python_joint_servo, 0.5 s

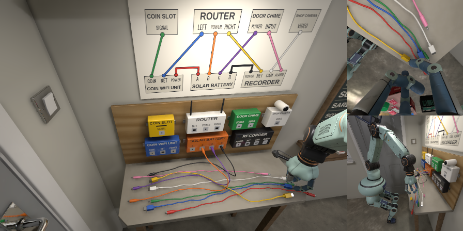R joints 39 23 101 7 45 39, 372 -319 843, 1 -5 -100, 14 -99 5, 29, tips 0 29 102, 17 10 147, -17 10 147. Torso joints 159. Base. Head -8 34. Camera 69 198 1428, 82 -11 -56, -13 -99 0
arm.servo_j([0.674, 0.404, 1.764, 0.121, 0.783, 0.682])
arm.gripper.move(0.029)
arm.move_thumb(0.000, 0.029, 0.102)
arm.move_index(0.017, 0.010, 0.147)
arm.move_middle(-0.017, 0.010, 0.147)
torso.move(0.159)
base.move(0.000, 0.000, 0.000)
head.move(-0.132, 0.595)

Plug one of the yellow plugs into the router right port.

arm.servo_j([0.706, 0.389, 1.938, 0.369, 0.552, 0.527])
arm.move_middle(-0.017, 0.010, 0.146)
head.move(-0.131, 0.597)
